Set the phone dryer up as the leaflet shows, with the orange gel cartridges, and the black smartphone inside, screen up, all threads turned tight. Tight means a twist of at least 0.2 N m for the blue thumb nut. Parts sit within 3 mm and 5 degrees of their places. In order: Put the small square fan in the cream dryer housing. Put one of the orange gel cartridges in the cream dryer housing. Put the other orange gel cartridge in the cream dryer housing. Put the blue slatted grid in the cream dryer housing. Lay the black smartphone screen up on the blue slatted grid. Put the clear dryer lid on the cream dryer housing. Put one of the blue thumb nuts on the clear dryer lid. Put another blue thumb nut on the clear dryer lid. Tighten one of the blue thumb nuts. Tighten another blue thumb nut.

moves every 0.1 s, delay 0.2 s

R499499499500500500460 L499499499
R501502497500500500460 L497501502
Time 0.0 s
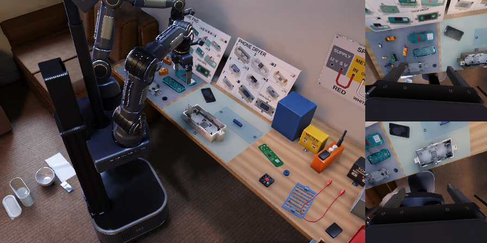C546 R499724542500600500547500412110e465658472 L493734625500600500547500412110e417663609

R505506493500499500460 L494504507500501500500
R513515485500498500500 L489509517500503500500
R521523476500498500460 L483515527500505500500
R526530469500497500500 L478519534500505500500
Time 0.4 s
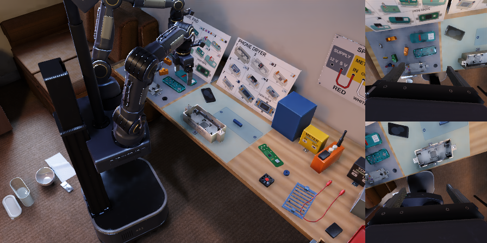C546 R502727539500600500548500412091e464658471 L491736629500600500545500411110e416663610

R529533466500496500500 L474522539500506500500
R530534465500496499500 L474522540500507500500
R531534465500497499500 L474523540501507500500
R531534465500497499500 L477520535501505499500
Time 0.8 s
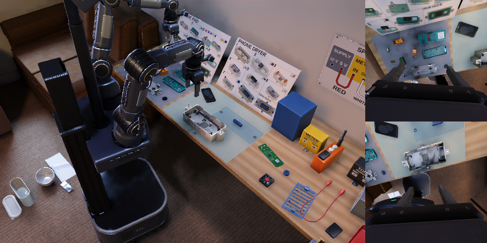C546 R514740526500600500552500415066e465658469 L481745644500600499537500407110e413664614

R531534465500496500500 L481516529501504500500
R531534464500496500500 L486512521500503500500
R531534465500496499500 L491508514500503500500
R531535464500496499500 L494504508
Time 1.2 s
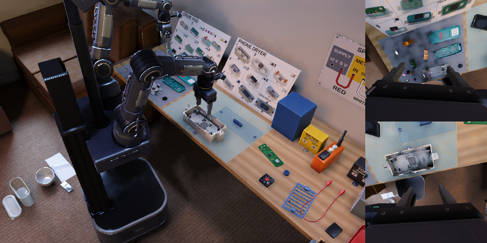C546 R528756510499600500557501418066e471660470 L473753657500600500531500405110e411666618

R531535464500496499500
R531534465500497500500
R531534465500497499500
R528530469500497499500
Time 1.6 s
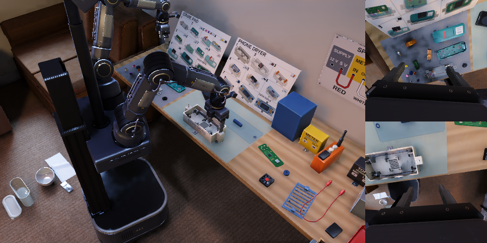C546 R540769497499600500561501421066e482664472 L472753659500600500530500404110e411666619

R523526473500497499500
R517518481
R511512487500499499500
R505505494
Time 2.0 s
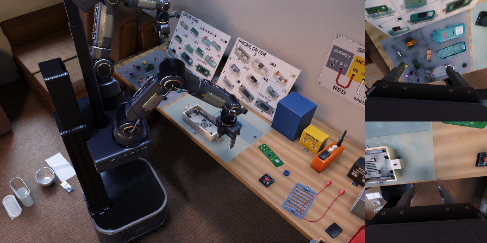C546 R550780486500600500564501423066e492671471 L472753659500600500530500404110e411666619

R502501497
R500500499500500500500
hold
hold
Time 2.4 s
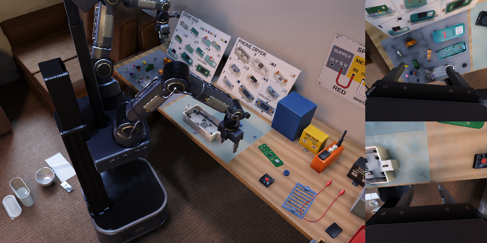C546 R551782484500600500564500423066e493672471 L472753659500600500530500404110e411666619

hold
R498499500
R498498501 L498499499
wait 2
L499499500
